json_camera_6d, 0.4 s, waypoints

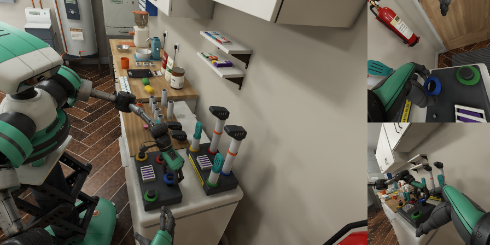R -109 331 676, -39 -18 90, 76 -61 21, 96, tips 15 -12 123, 21 106 124, 4 106 125, -13 107 122, -28 104 102. L -58 241 914, -12 79 60, -76 -47 46, 49, tips 15 -13 124, 24 -77 125, 6 -77 125, -10 -43 56, -22 -42 51. Base. Camera 857, 12 -79 -60
{"right": {"position": [-0.109, 0.331, 0.676], "rotation": [-0.514, -0.773, -0.371, 0.765, -0.609, 0.210], "gripper": 0.096, "thumb": [0.015, -0.012, 0.123], "index": [0.021, 0.106, 0.124], "middle": [0.004, 0.106, 0.125], "ring": [-0.013, 0.107, 0.122], "little": [-0.028, 0.104, 0.102]}, "left": {"position": [-0.058, 0.241, 0.914], "rotation": [-0.643, 0.400, -0.653, -0.756, -0.467, 0.459], "gripper": 0.049, "thumb": [0.015, -0.013, 0.124], "index": [0.024, -0.077, 0.125], "middle": [0.006, -0.077, 0.125], "ring": [-0.010, -0.043, 0.056], "little": [-0.022, -0.042, 0.051]}, "base": [0.000, 0.000, 0.000]}

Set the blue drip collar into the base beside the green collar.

{"right": {"position": [-0.109, 0.331, 0.676], "rotation": [-0.514, -0.773, -0.371, 0.765, -0.609, 0.210], "gripper": 0.096, "thumb": [0.015, -0.012, 0.123], "index": [0.021, 0.106, 0.124], "middle": [0.004, 0.106, 0.125], "ring": [-0.013, 0.107, 0.122], "little": [-0.028, 0.104, 0.102]}, "left": {"position": [-0.057, 0.245, 0.916], "rotation": [-0.644, 0.404, -0.650, -0.757, -0.461, 0.463], "gripper": 0.034, "thumb": [0.016, -0.028, 0.122], "index": [0.023, -0.070, 0.124], "middle": [0.006, -0.070, 0.123], "ring": [-0.010, -0.042, 0.056], "little": [-0.021, -0.042, 0.051]}, "base": [0.000, 0.000, 0.000]}
